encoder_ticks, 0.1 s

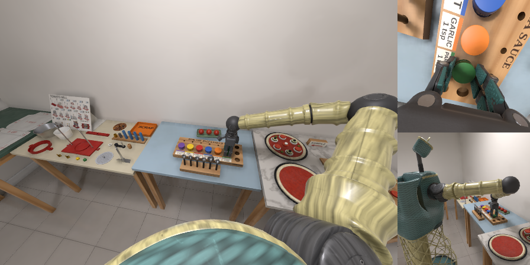R joints 123 72 34 118 -93 -64 -13, 583 -450 62, 1 0 -100, 82 -57 1, 45. Torso joints 705. Base. Head -24 41. Camera 128 -35 741, 69 -31 -66, -41 -91 0
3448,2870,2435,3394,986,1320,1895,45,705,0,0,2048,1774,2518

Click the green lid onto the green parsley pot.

3462,2873,2436,3398,995,1306,1892,34,705,0,0,2048,1775,2517
